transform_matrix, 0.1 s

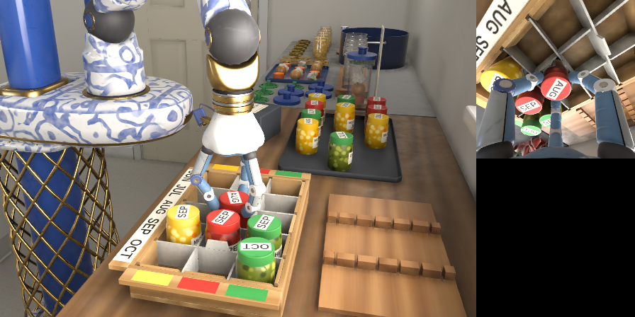R 449 -378 78, 1 0 -100, 93 36 1, 45, tips 0 -30 147, 27 16 147, -27 16 147. Base. Camera 612 -1012 427, -22 89 -39, 97 24 0
matrix: -0.359 0.933 0.006 0.449 0.933 0.359 -0.001 -0.378 -0.003 0.005 -1.000 0.078; gripper: 0.045; thumb: 0.000 -0.030 0.147; index: 0.027 0.016 0.147; middle: -0.027 0.016 0.147
base: 0.000 0.000 0.000

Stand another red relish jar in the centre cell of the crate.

matrix: -0.359 0.933 0.006 0.449 0.933 0.359 -0.001 -0.378 -0.003 0.006 -1.000 0.078; gripper: 0.048; thumb: 0.000 -0.032 0.147; middle: -0.028 0.017 0.147
